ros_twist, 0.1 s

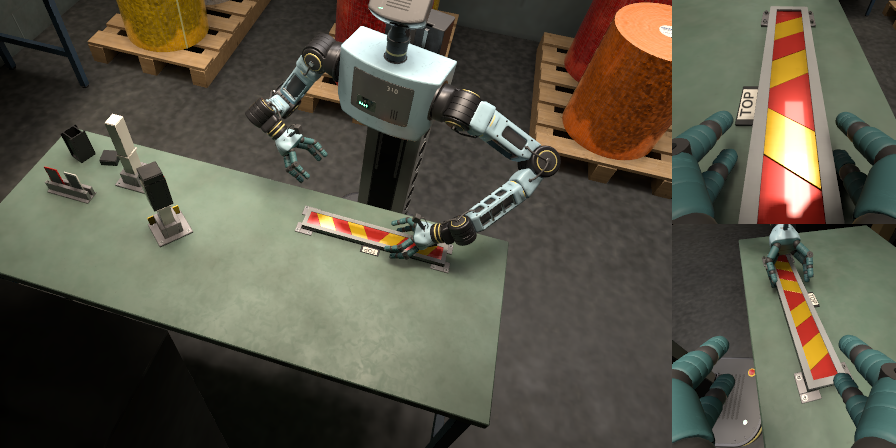R 327 -106 169, -2 82 -57, 100 2 0, 89, tips 19 -53 131, 19 53 131, -19 53 131, -19 -53 131. L 342 208 35, 20 -79 -57, -97 -24 0, 83, tips 19 50 131, 19 -49 131, -19 -50 131, -19 51 131. Base. Camera 1228 444 1297, -53 -27 -80, -51 86 5

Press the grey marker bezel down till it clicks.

right_twist: {linear: {x: 0.000, y: 0.000, z: 0.000}, angular: {x: 0.00, y: 0.00, z: 0.00}}
right_gripper: {position: 0.090}
right_thumb: {thumb_x: 0.000, thumb_y: 0.000, thumb_z: 0.000}
right_index: {index_x: 0.000, index_y: 0.000, index_z: 0.000}
right_middle: {middle_x: 0.000, middle_y: 0.000, middle_z: 0.000}
right_ring: {ring_x: 0.000, ring_y: 0.000, ring_z: 0.000}
left_twist: {linear: {x: -0.002, y: -0.048, z: 0.044}, angular: {x: 0.00, y: 0.00, z: 0.00}}
left_gripper: {position: 0.084}
left_thumb: {thumb_x: 0.000, thumb_y: 0.000, thumb_z: 0.000}
left_index: {index_x: 0.000, index_y: 0.000, index_z: 0.000}
left_middle: {middle_x: 0.000, middle_y: 0.000, middle_z: 0.000}
left_ring: {ring_x: 0.000, ring_y: 0.000, ring_z: 0.000}
cmd_vel: {linear: {x: 0.000, y: 0.000}, angular: {z: 0.00}}
